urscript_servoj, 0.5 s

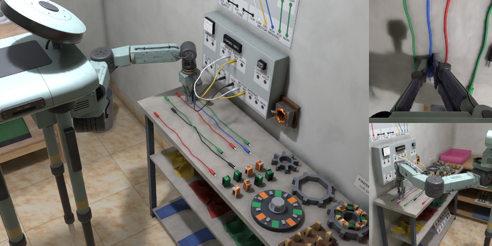R joints -64 92 87 94 -90 -89 -120, 763 158 19, 7 0 -100, -100 -1 -7, 10. Torso joints 609. Base. Camera -186 -1264 1223, 42 66 -62, 85 -53 1
servoj([-1.1153, 1.6070, 1.5142, 1.6366, -1.5757, -1.5605, -2.1030])
rq_move(233)
set_torso([0.609])
set_base([0.000, 0.000, 0.0000])

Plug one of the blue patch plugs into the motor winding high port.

servoj([-1.2708, 1.6457, 1.4007, 1.8987, -1.6740, -1.5934, -2.0167])
rq_move(254)
set_base([0.000, 0.000, 0.0001])
